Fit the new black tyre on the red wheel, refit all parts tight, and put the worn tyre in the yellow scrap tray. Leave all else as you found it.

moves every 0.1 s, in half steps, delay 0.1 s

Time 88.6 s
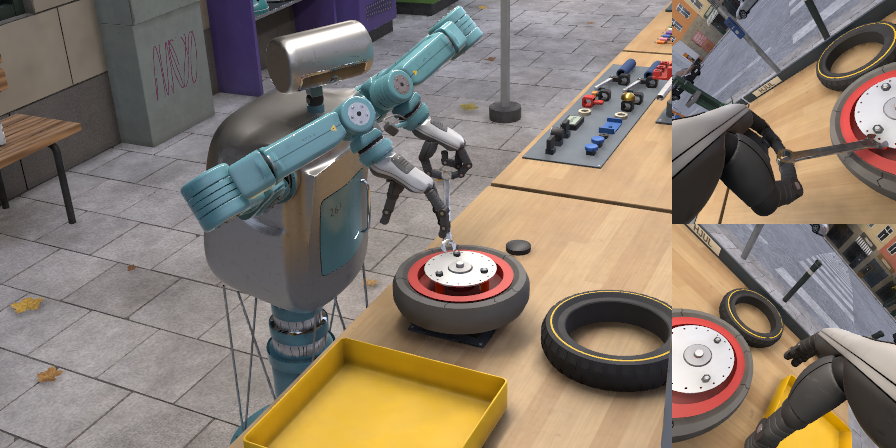C525 R521681632500600500588500452096t515488623i521606624m504606625e438651608 L542686693500600501400500509006t518468606i518439608m506455563e552627757

L503442479
L510448490
L529468493
L548492492
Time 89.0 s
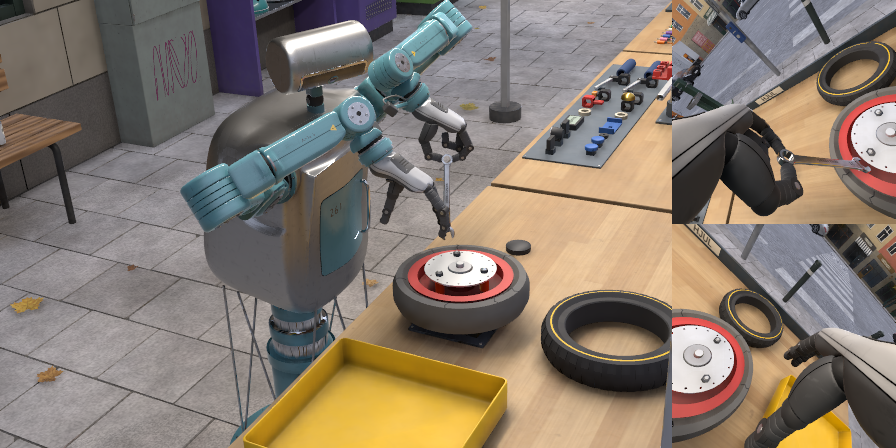C525 R521680632500600500588500452096t515488623i521606624m504606625e438651608 L544674688500600500400500509006t518468606i518439608m506455563e550625757

L572512490
L590520486
L601526483e531530506
L609530480e529532505
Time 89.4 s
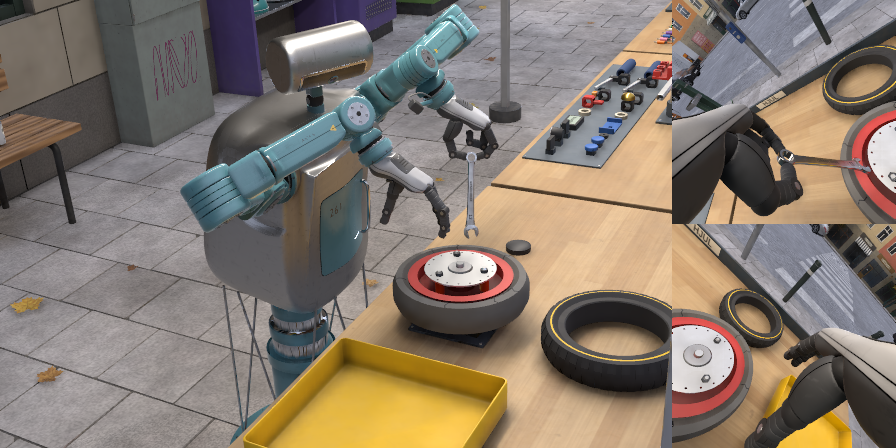C525 R521680632500600500588500452096t515488623i521606624m504606625e438651608 L560676685500600501400500509006t518468606i518439608m506455563e556630758

L614530480e531540497
L615530481e531546490
L615530481e526546487
L614530480e518542480
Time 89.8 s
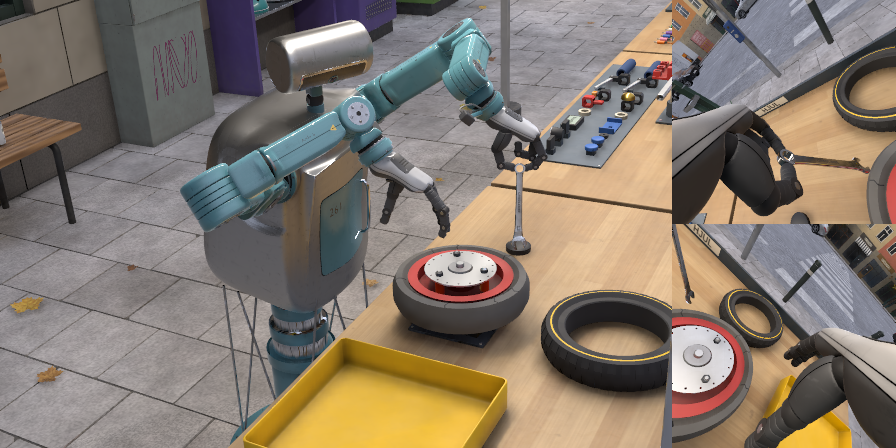C525 R521680632500600500588500452096t515488623i521606624m504606625e438651608 L584683681500600501400500509006t518468606i518439608m506455563e562640756

L612528480e510540474
L606528481498500499500
L591530484
L570534486
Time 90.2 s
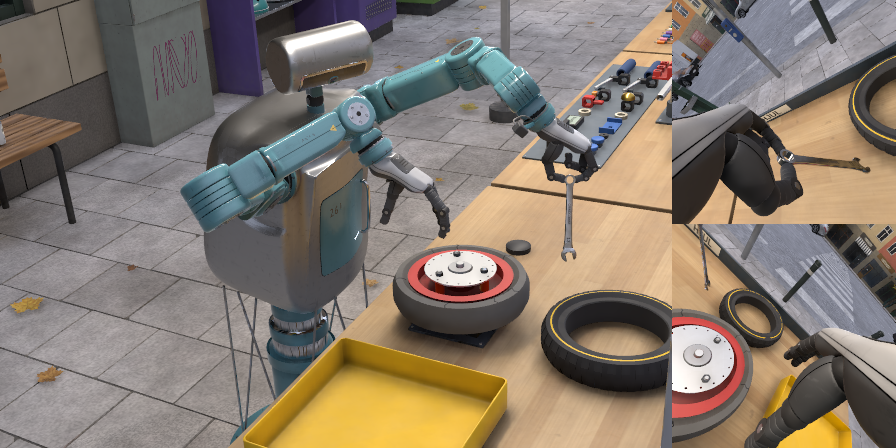C525 R521681632500600500588500452096t515488623i521606624m504606625e438651608 L607689677499600501400499509006t518468606i518439608m506455563e564649749

L543544489
L522550494
L506544497
L500528500
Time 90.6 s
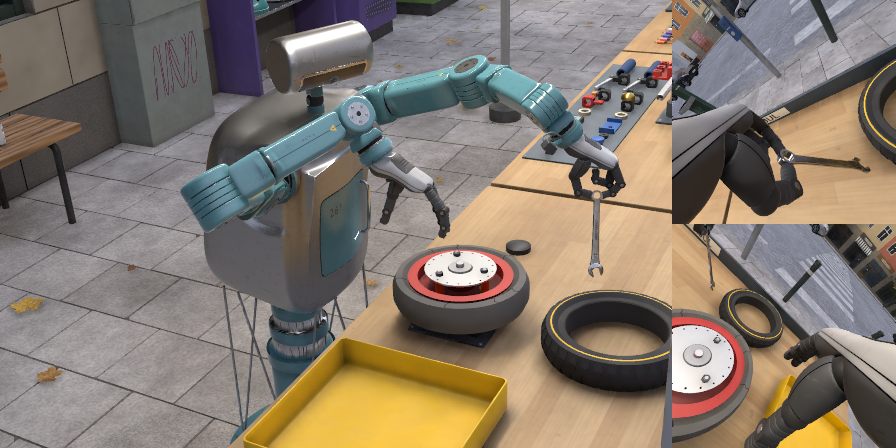C525 R521680632500600500588500452096t515488623i521606624m504606625e438651608 L615699676500600501400500509006t518468606i518439608m506455563e565655747

L498512499
L500504500
hold
hold
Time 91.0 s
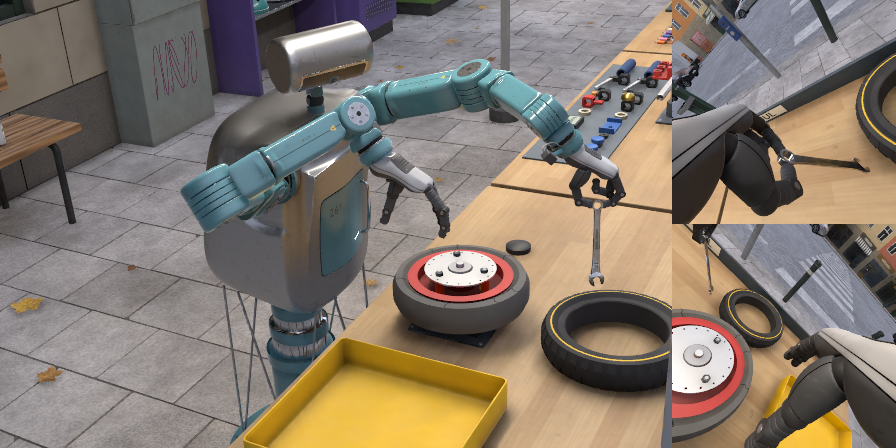C525 R521680632500600500588500452096t515488623i521606624m504606625e438651608 L615701676500600500400500509006t518468606i518439608m506455563e565656747

L501508503500498500500
L499518506
L499532511500496500500e508504511
L498540512
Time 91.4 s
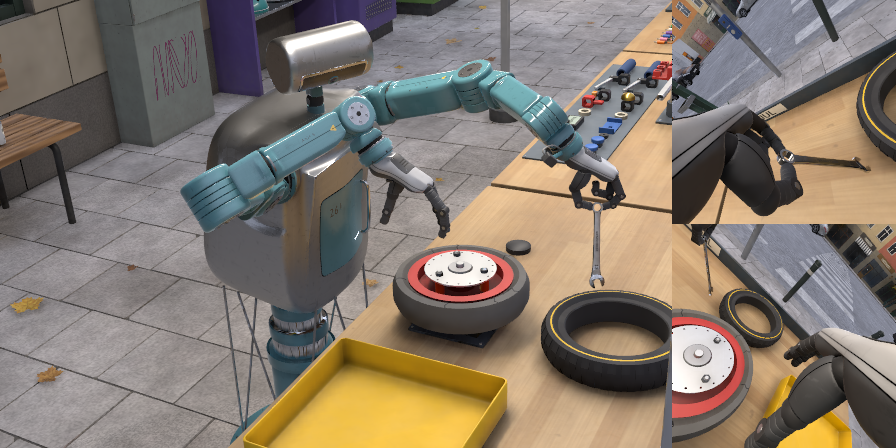C525 R521680632500600500588500452096t515488623i521606624m504606625e438651608 L615704677500600500400500508006t518468606i518439608m506455563e566657748

L498538512
L499534513
L502528526
L503530545500498500500
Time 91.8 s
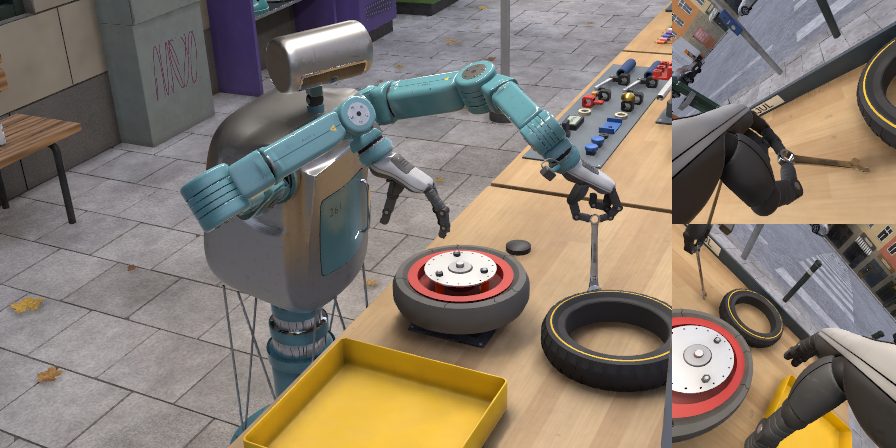C525 R521681632500600500588500452096t515488623i521606624m504606625e438650608 L615712680500600500400500507006t518468606i518439608m506455563e569659753

L504540559
L503552568e524506568
L503564565e521512562
L504570559e517520553
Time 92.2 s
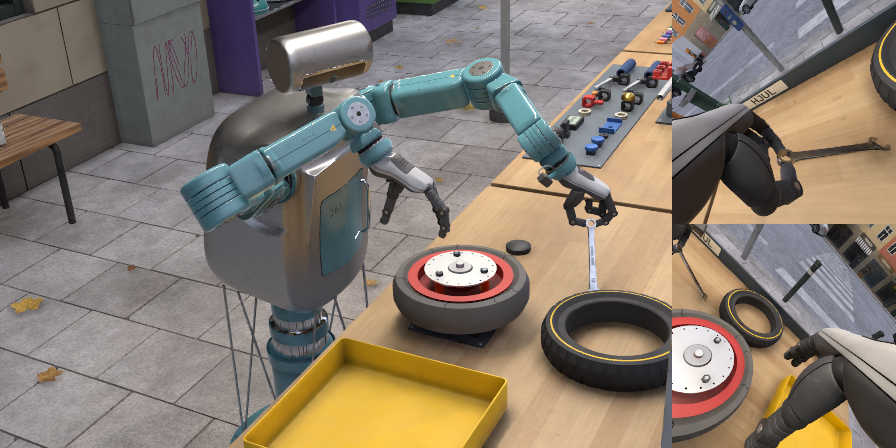C525 R521681632500600500588500452096t515488623i521606624m504606625e438651608 L616722693500600500400500506006t518468606i518439608m506455563e575661766

L502572547
L501570535
L501560523
L501550514
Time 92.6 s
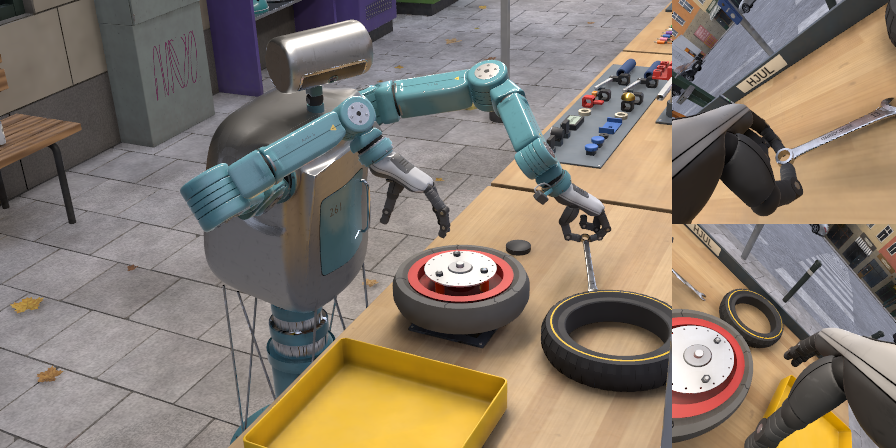C525 R521680632500600500588500452096t515488623i521606624m504606625e438650608 L616737702500600500400500506006t518468606i518439608m506455563e577667772

L501542510
L501540507
L502534505e501512498
L501524503
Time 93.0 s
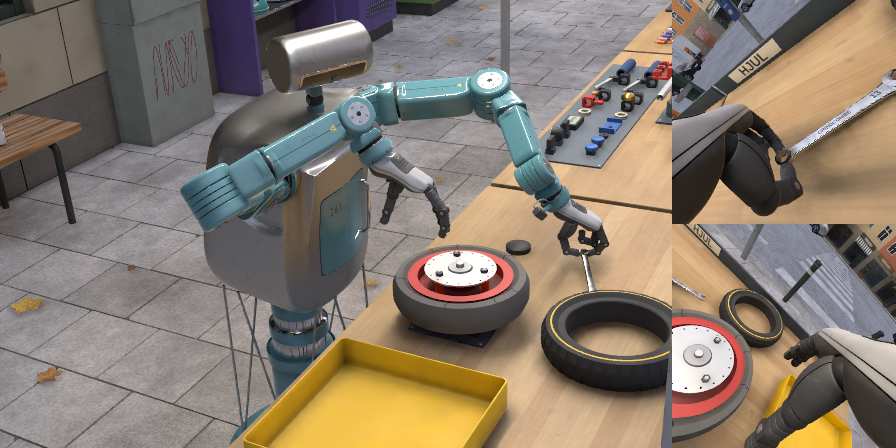C525 R521680632500600500588500452096t515488623i521606624m504606625e438651608 L617746704500600500400500506006t518468606i518439608m506455563e577672772

L500512500
hold
hold
hold
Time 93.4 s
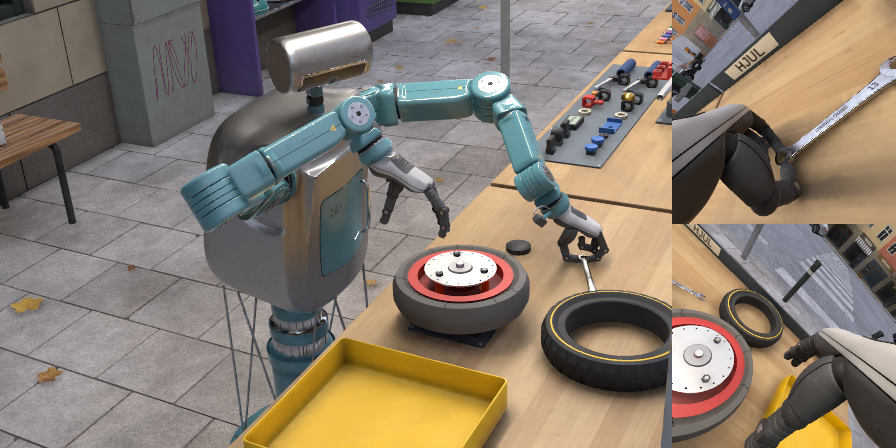C525 R521680632500600500588500452096t515488623i521606624m504606625e438651608 L617748704500600500400500506006t518468606i518439608m506455563e577672772

Lt500498500i501504499
Lt500500499i500501500
Lt500501500i500499500
Lt500502499i500498500
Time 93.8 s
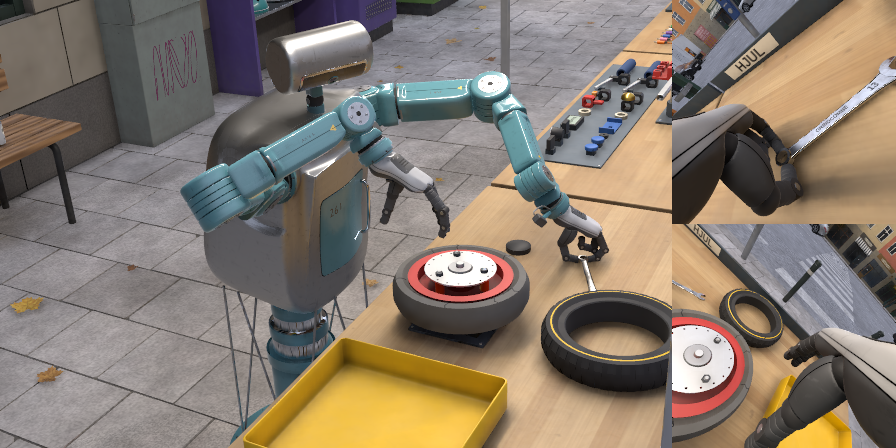C525 R521680632500600500588500452096t515488623i521606624m504606625e438651608 L617748704500600500400500506007t518469606i518439608m506455563e577672772

Lt500502500i500497500
Lt500503500i500497500
Lt499509500i498490500m500501504
Lt499508500i498489500m500500506
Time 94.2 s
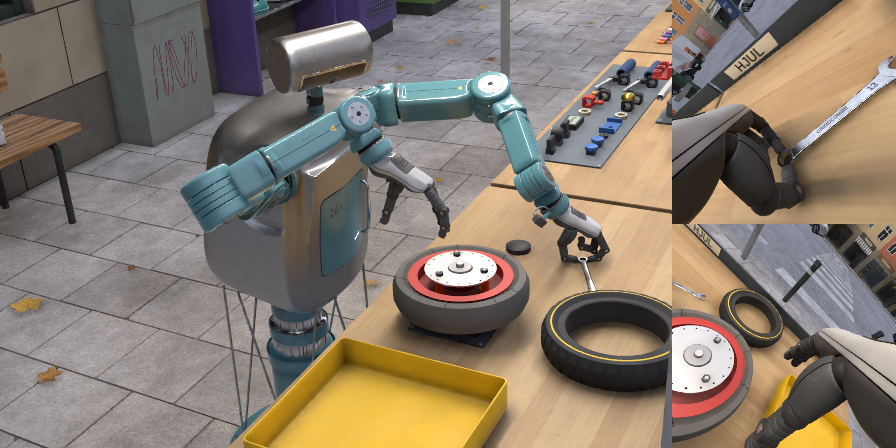C525 R521680632500600500588500452096t515488623i521606624m504606625e438651608 L617748704500600500400500506013t517473606i518435607m506455564e578672772

Li498489500m500500506
Li499493501m500500506
Li499497501m500501506
Lt500497500i500503500m500501503
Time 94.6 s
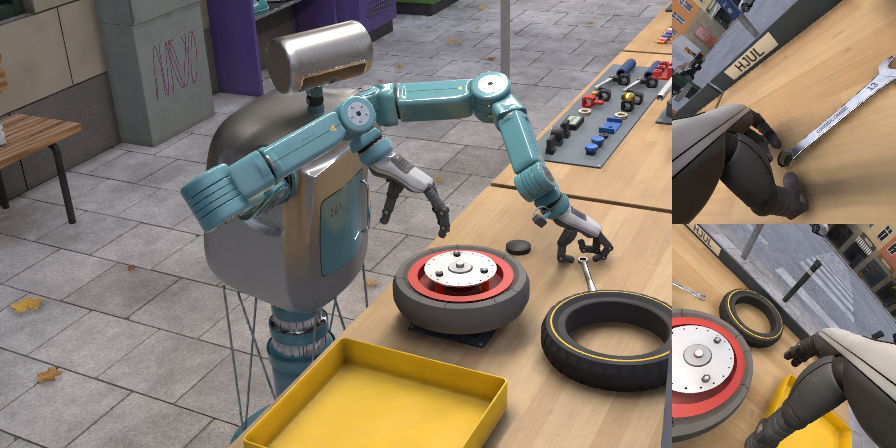C525 R521680632500600500588500452096t515488623i521606624m504606625e438651608 L617748704500600500400500506023t517479606i516425607m506456572e577672772

Lt500495499i501507499m500501498
Lt500494499i501507499
Lm500500497
L500492500t500497500i500503500m500500497
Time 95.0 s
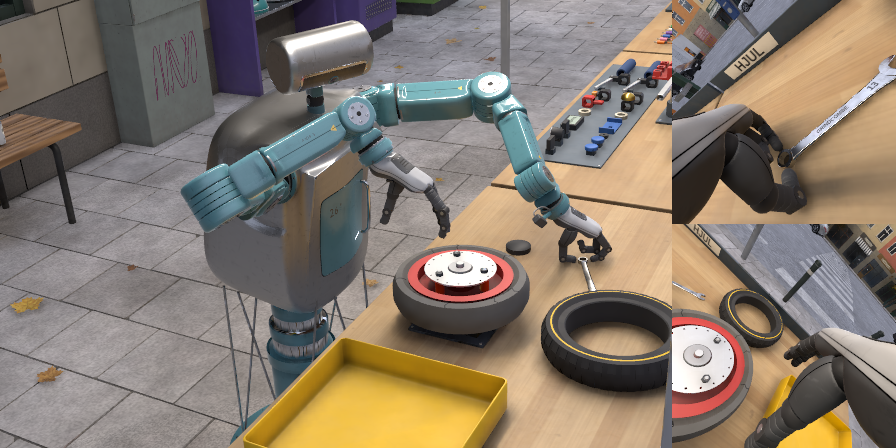C525 R521680632500600500588500452096t515488623i521606624m504606625e438651608 L617748704500600500400500506014t517473605i517432606m506457570e578672772

L500478500i500503500m500500497
L500462500t501503501i500500501m500500505
L500448500t501502501
L502428501t501500500i500501500m500500504e496460511
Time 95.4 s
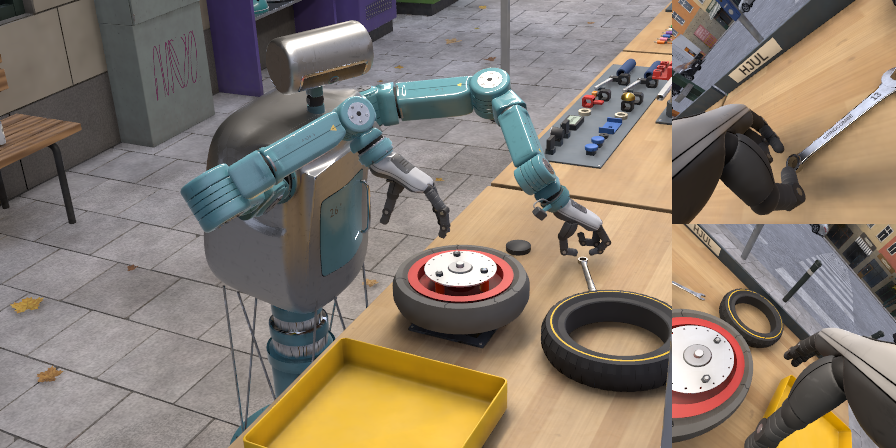C525 R521680632500600500588500452096t515488623i521606624m504606625e438651608 L617741704500600500400500506013t517474606i517433607m506457573e577669774

L500402500t500499500i500501501m500500501e492446514
L500384500e490442515
L500376500t500497500i500503500m500500499e486440513
L500378500t500499500i500501500m500500501e486444508
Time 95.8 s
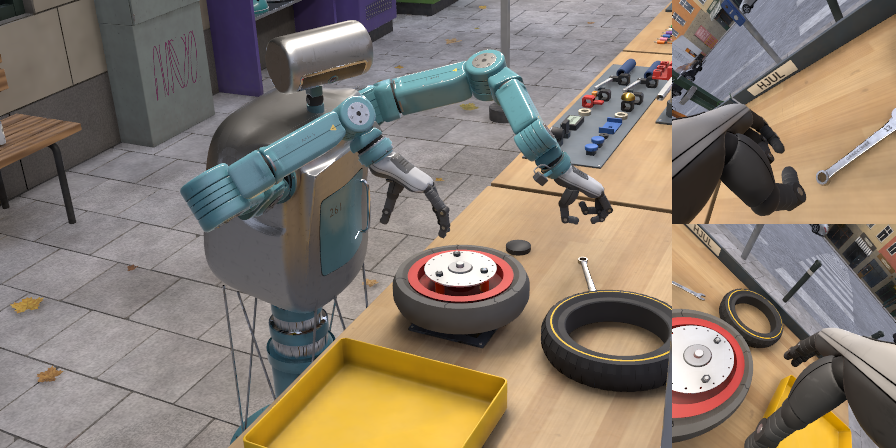C525 R521680632500600500588500452096t515488623i521606624m504606625e438650608 L617718704500600500400500506011t517472606i517435608m506457573e575657776

L500384500t500497499i500502499m500500499e485452503
L500408500t500500501i500499500m500500501e486462501
L500438500e489474499
L500466500t500501501e494486499
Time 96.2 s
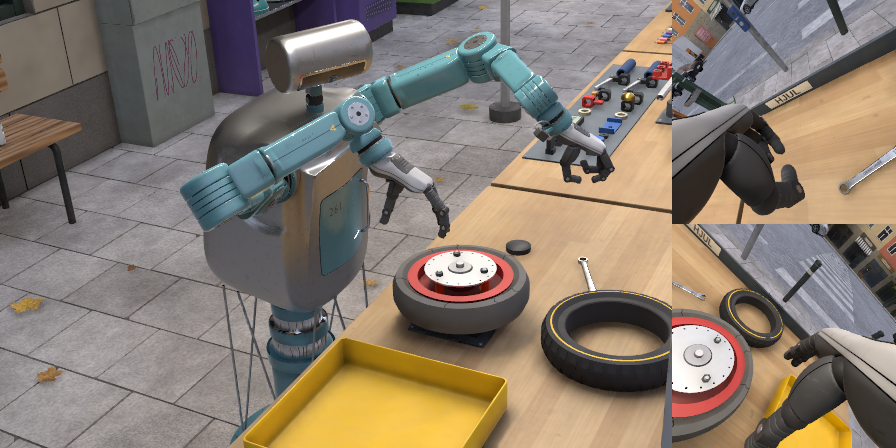C525 R521681632500600500588500452096t515488623i521606624m504606625e438651608 L617698704500600500400500506010t518471606i518435607m506457574e572648777

L500486500
hold
hold
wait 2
B501499496
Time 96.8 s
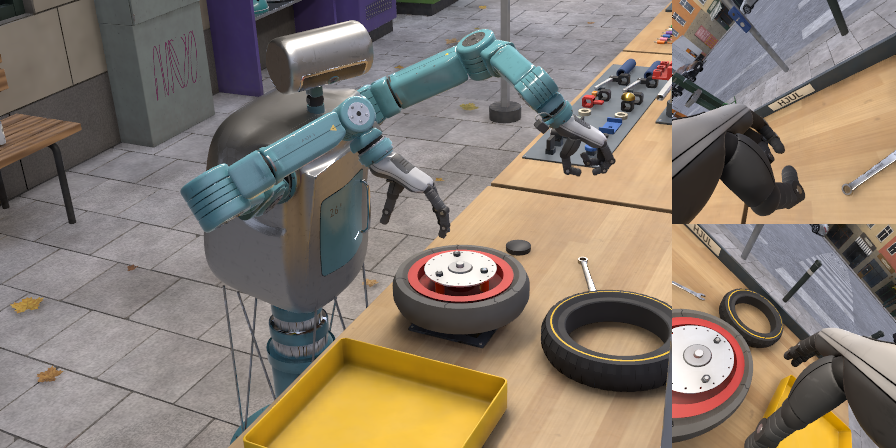C525 R521680632500600500588500452096t515488623i521606624m504606625e438651608 L617696704500600500400500506010t517471607i518435607m506457574e572648777

B503496485
B505493470
B508490455
B510487443
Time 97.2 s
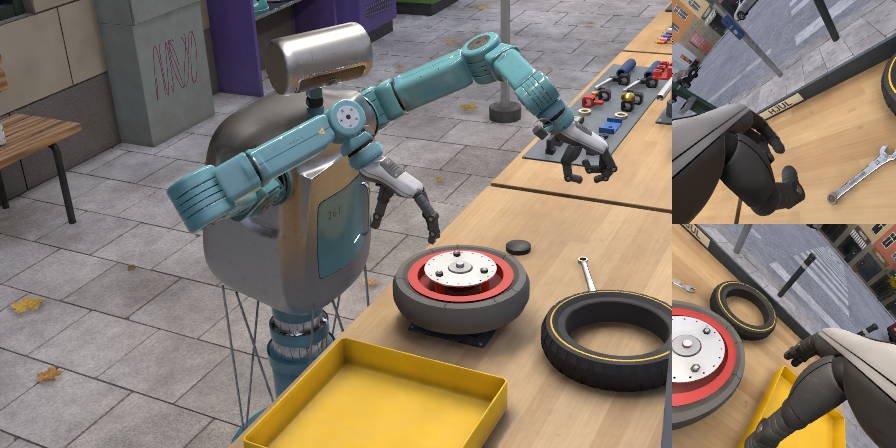C525 R512680623500600500583500445096t515488623i521606624m504606625e427651606 L613696687500600500401500514010t517471607i518435607m506457574e575648763

B511486436
B511485432
B511485433
B510486438
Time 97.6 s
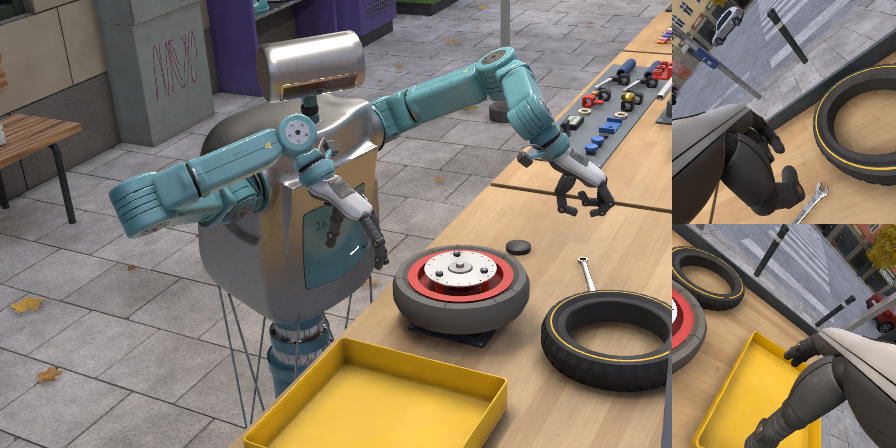C525 R488680605500600500571500429096t515488623i521606624m504606625e401651607 L600696648500600500406500534010t517471607i518435607m506457574e578648730

L500500500 B509489447
B507491460
B505494475
B502498490
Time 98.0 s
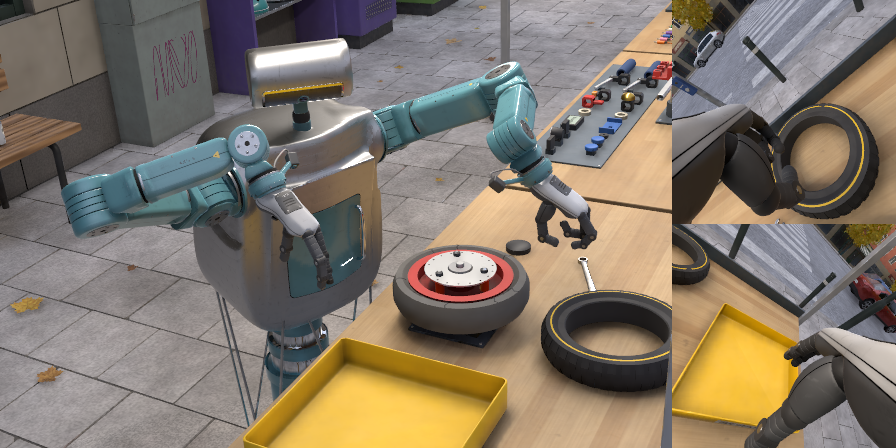C525 R470681596501600500561500420096t515488623i521606624m504606625e384651609 L586696623500600500411500546010t518471607i518435607m506457574e576648709

hold
hold
hold
hold
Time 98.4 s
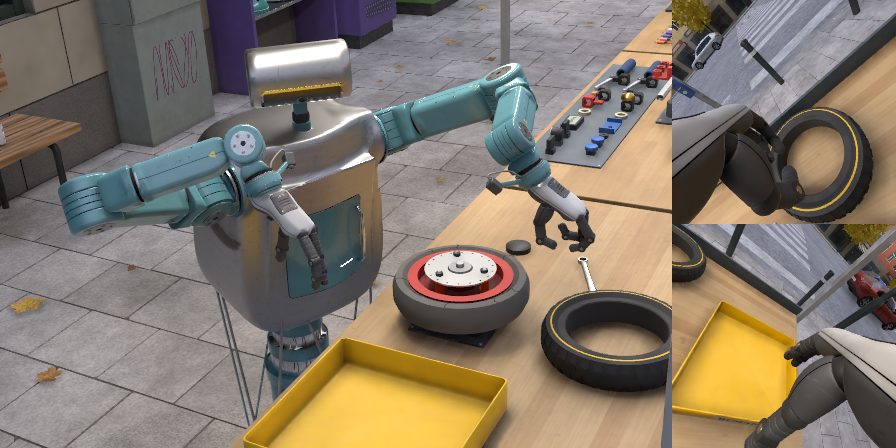C525 R470680597500600500561500421096t515488623i521606624m504606625e384651610 L587696624500600500411500546010t517471607i518435607m506457574e576648709

hold
hold
L496502503500514500500
L490502506500530500500
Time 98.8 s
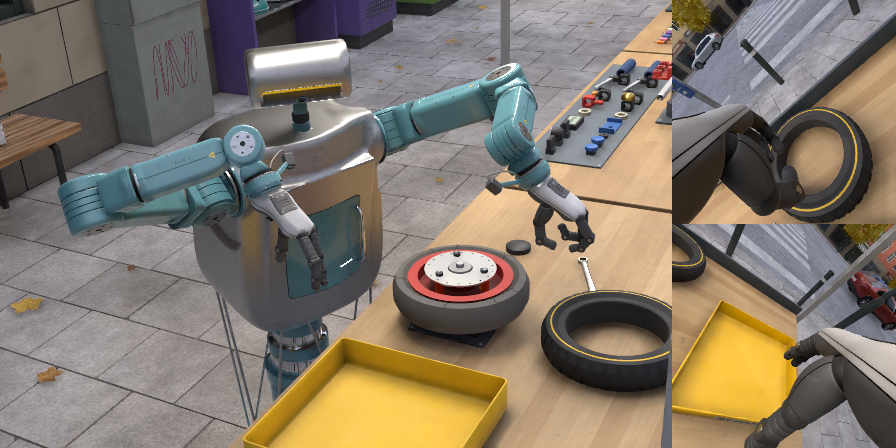C525 R470680597500600500561500421096t515488623i521606624m504606625e384651610 L587696624500600500413500549010t517471607i518435607m506457574e577648709

L484504512500552500500
L480506516500570500500
L479508518500578500500e532522561
L477508517499580502500e527524551
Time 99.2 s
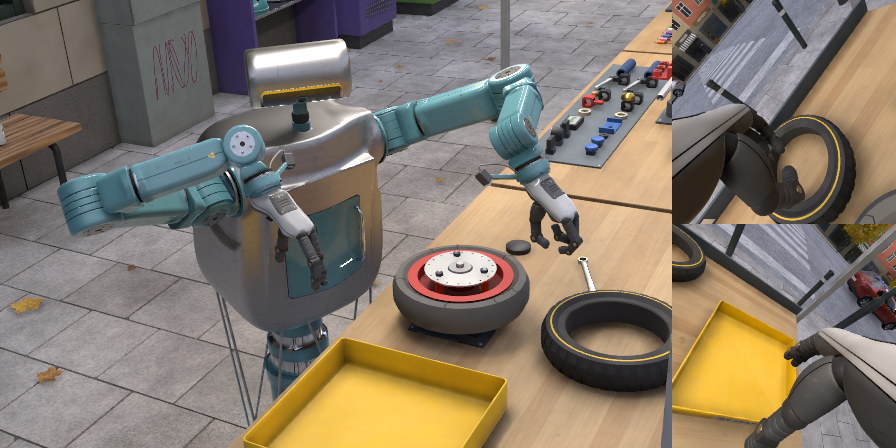C525 R470680597500600500561500421096t515488623i521606624m504606625e384651610 L583698627501600500444500583010t517471607i518435607m506457574e583652720

L474508518501580503500
L476508519500580500500
L477506517500580500500
L477506517500580500500
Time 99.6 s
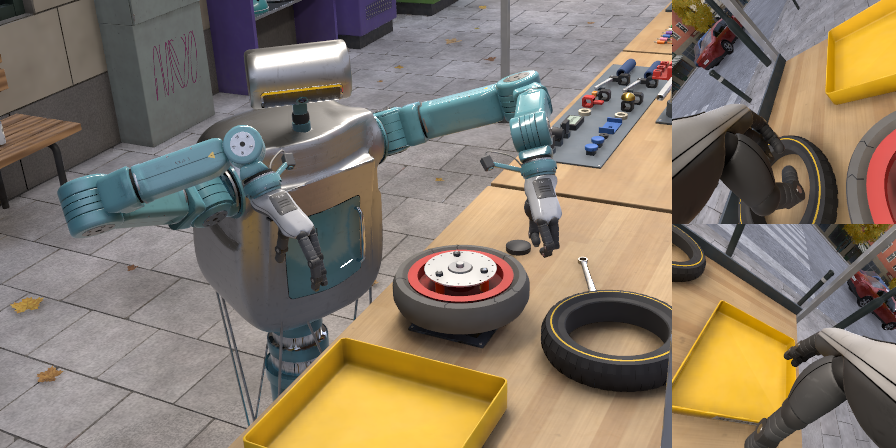C525 R470680597500600500561500421096t515488623i521606624m504606625e384651609 L577699631500600500500500600010t517471607i518435607m506457574e587659726

L477508517500582500500
L477508517500582500500e501526482
L477508517500582500500e496520470
L476508519500582500500e493520459
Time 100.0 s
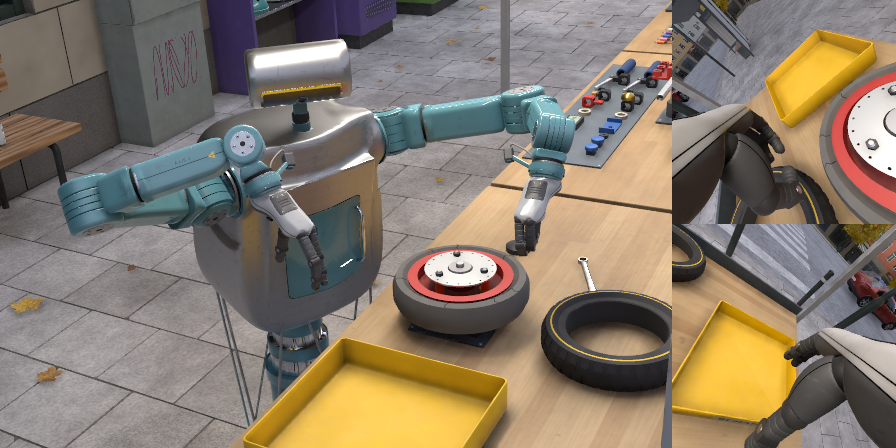C525 R470680597500600500561500421096t515488623i521606624m504606625e384650610 L572700635500600500556500583010t517471607i518435607m506457574e588665723

L474510518500582500500e489518450
L475508516501580498500
L477506517501580498500
L477508517500580500500
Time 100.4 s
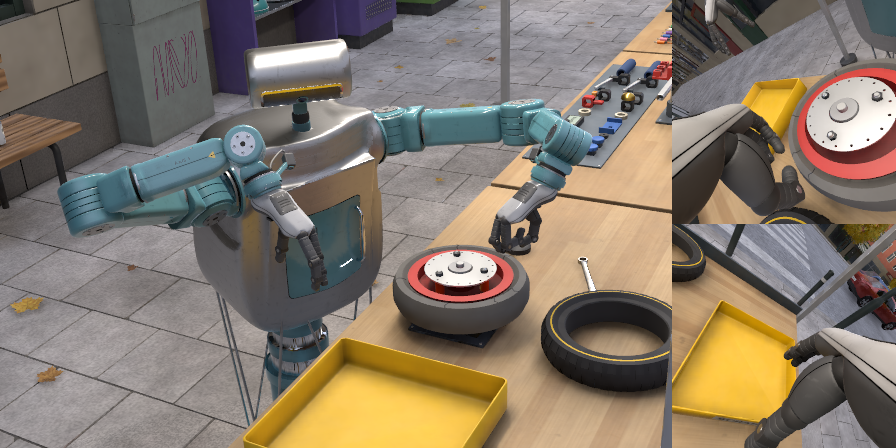C525 R470680597500600500561500421096t515488623i521606624m504606625e384651610 L567702639500600500593500537010t517471607i518435607m506457574e584668713

L477508517500580500500
L477510517501580498500e468496441
L475508516501582498500e465492447
L474506518501582498500e466492449
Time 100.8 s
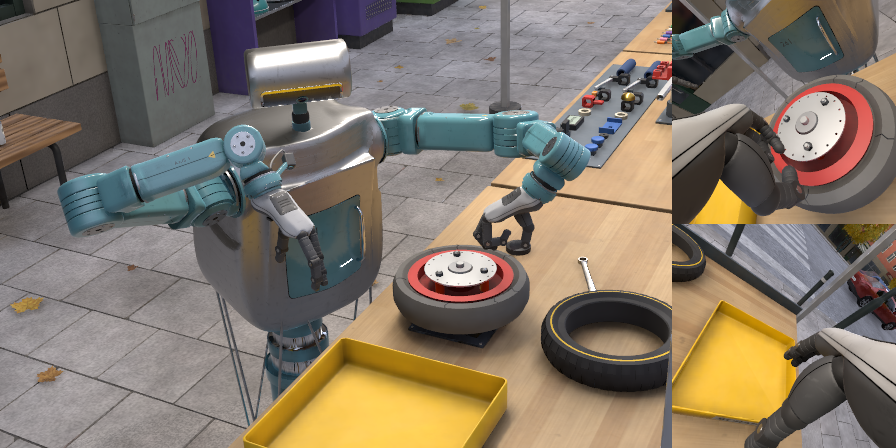C525 R470680597500600500561500421096t515488623i521606624m504606625e384651609 L562704642500600499597500478010t517471607i518435607m506457574e578669701

L476508519500580500500e470482463
L477508517500578500500e468456471
L477506517501576498500e465440476
L478506515501570498500e466444479
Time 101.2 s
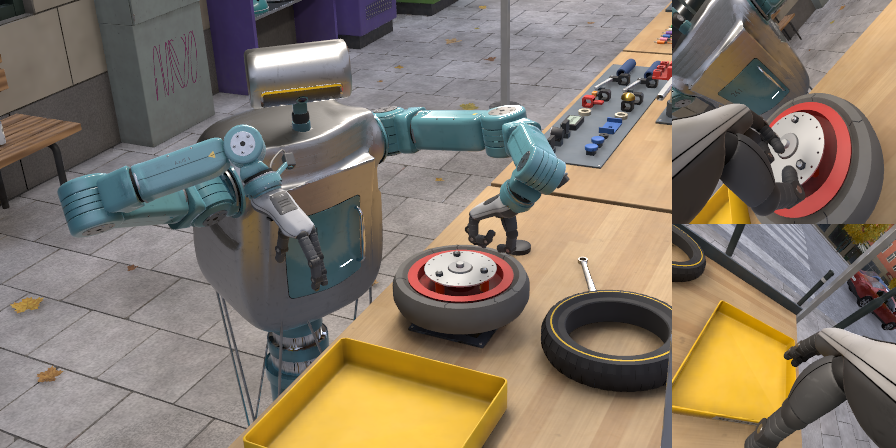C525 R470680597500600500561500421096t515488623i521606624m504606625e384650610 L557706646500600500569500428010t517471607i518435607m506457574e571661695

L485510510500550500500e480470491
L493512505499528502500e491492491
hold
L500502500500502500500
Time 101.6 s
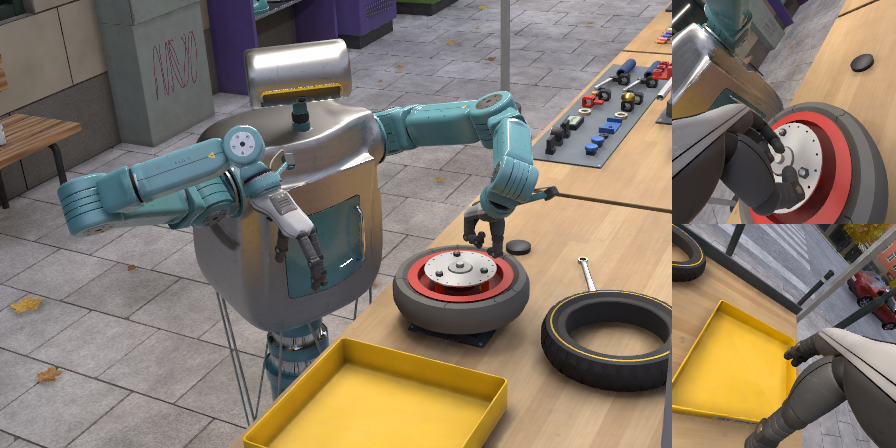C525 R470681597500600500561500421096t515488623i521606624m504606625e384651609 L555707648500600500549500413010t517471607i518435607m506457574e568657693

hold
hold
L498508499500506500500t500499500i500501501
L496516498500514500500t500497499i500502500m500500499
L495526497500524500500t500499500i500501500m500499500
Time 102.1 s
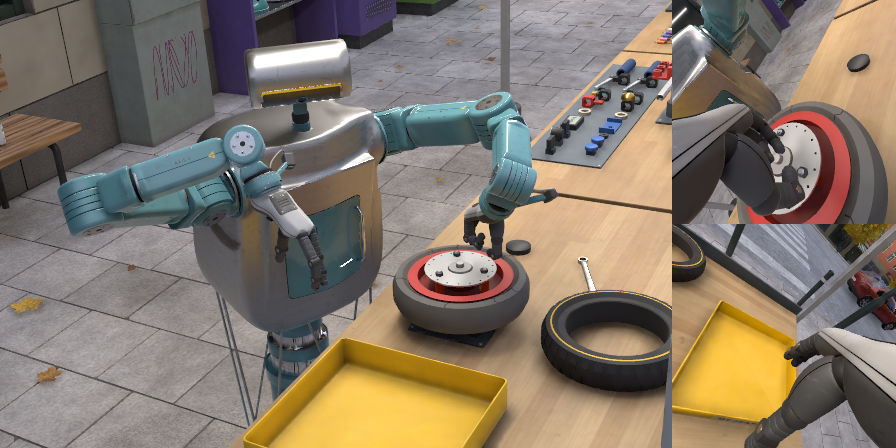C525 R470680597500600500561500421096t515488623i521606624m504606625e384651609 L555709648500600500545500410009t518470606i518435608m506457574e568658692

L495534497500530500500
L496534498500522500500t500501500m500500501
L498530499500510500500e497508494
L500524500500504500500
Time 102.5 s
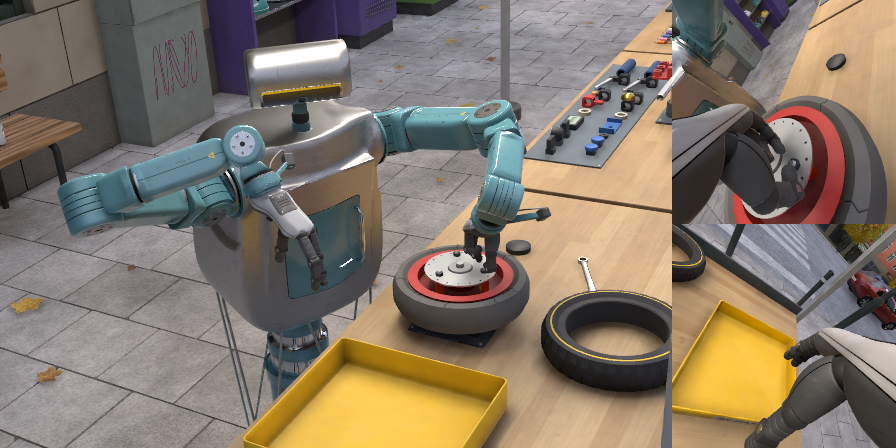C525 R470680597500600500561500421096t515488623i521606624m504606625e384651609 L554716647500600500530500405009t518470606i518435608m506457574e567661690

L500518500
L500512500
L500504500
hold
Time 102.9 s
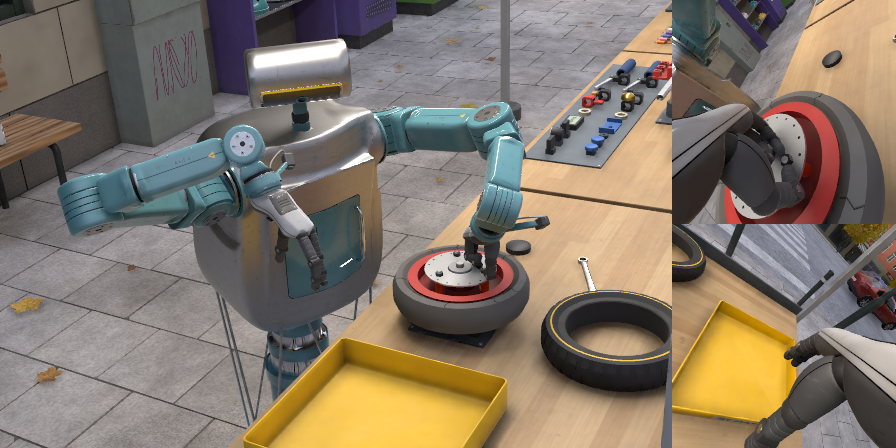C525 R470680597500600500561500421096t515488623i521606624m504606625e384651610 L554718647500600500530500404009t518470606i518436607m506457574e567662690

hold
Lt500495500i500504500
hold
Li500504500
Lt500502500i500504501
Li500504501
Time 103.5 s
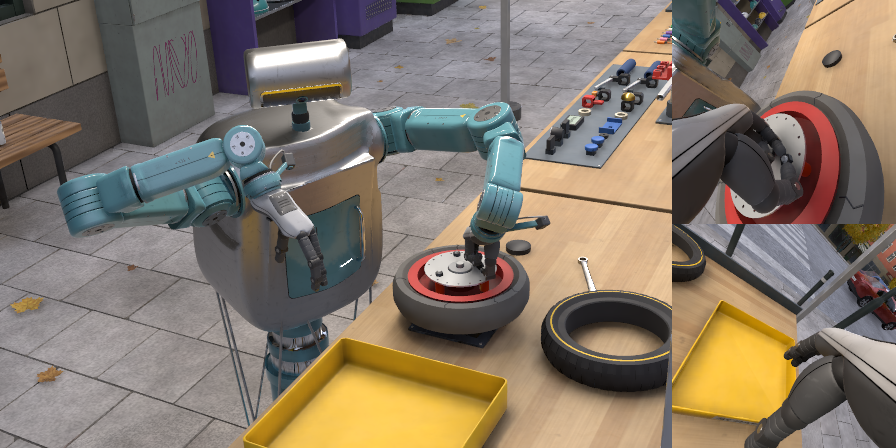C525 R470680597500600500561500421096t515488623i521606624m504606625e384651609 L554718647500600500530500404004t517468607i518440607m506457574e567662690

Li500505501
Lt500499499i500500499
Lt500496498i500502498m500500498
Lt501495498i501503498m500500497
